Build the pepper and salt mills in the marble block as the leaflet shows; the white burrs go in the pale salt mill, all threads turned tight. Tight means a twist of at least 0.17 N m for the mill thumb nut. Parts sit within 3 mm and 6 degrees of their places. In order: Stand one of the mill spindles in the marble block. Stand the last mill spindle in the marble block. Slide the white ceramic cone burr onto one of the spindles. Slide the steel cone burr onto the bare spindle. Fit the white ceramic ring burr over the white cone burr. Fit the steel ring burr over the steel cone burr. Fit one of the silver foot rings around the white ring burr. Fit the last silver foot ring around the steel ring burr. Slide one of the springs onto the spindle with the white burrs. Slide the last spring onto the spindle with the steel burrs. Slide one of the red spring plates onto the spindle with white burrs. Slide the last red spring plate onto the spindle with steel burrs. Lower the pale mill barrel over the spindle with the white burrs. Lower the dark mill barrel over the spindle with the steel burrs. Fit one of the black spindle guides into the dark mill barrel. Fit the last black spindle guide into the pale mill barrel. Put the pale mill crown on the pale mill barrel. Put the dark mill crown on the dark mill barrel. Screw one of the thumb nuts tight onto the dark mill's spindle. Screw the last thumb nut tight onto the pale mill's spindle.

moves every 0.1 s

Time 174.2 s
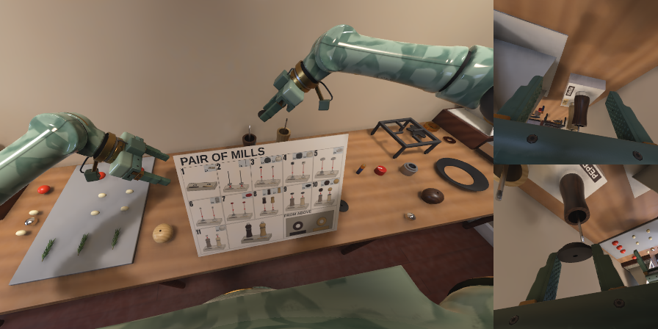C551 R508579360442580513479500402040e598533309 L440603323557580521467499594081e373567249 E491551

R470505500500492500500 L484518456499494500500
R483506500501495500500 L486519456499493500500
R492509500 L487521455500493500500
R497506500 L487524456500493500500
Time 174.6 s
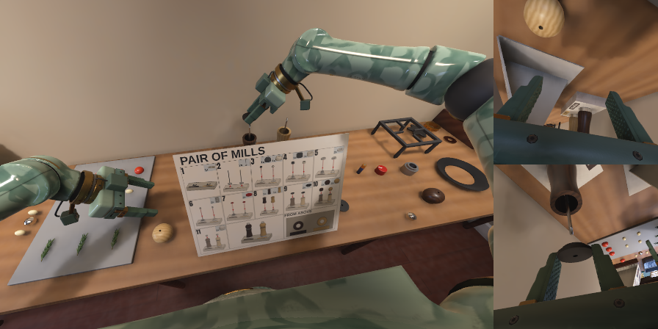C551 R499582360441580508487500401040e590534313 L434611303554580527457499590081e365561228 E491551

L488526459499493499500
R501500500500500500500 L490527465499493499500
L491527472500494500500
L494521481500496500500
